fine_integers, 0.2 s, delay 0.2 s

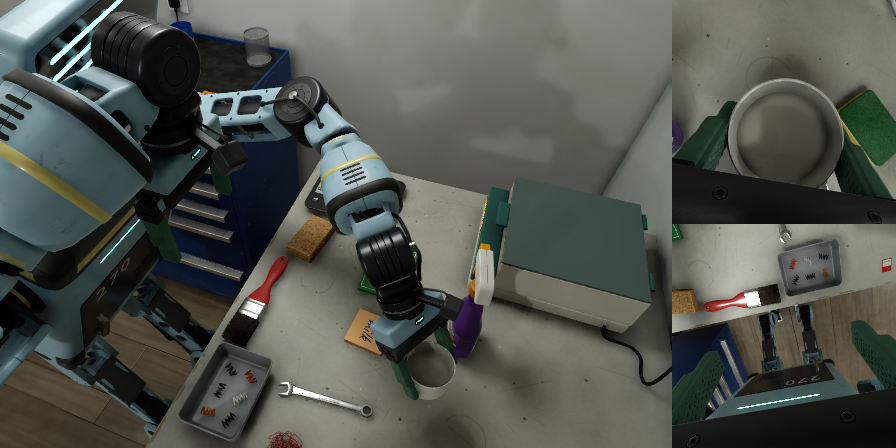R 361 -61 393, 0 0 -100, 0 -100 0, 110. L 688 -30 128, 50 -31 -81, -51 -86 1, 75. Camera 655 -368 808, -23 63 -74, 94 35 0
36059,-6100,39258,-31391,39,-8,11000,68815,-3032,12845,27293,-7522,8879,7502

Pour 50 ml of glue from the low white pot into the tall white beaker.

36027,-6084,39266,-31396,37,-21,11000,63483,4451,16188,28452,-4885,9180,6529
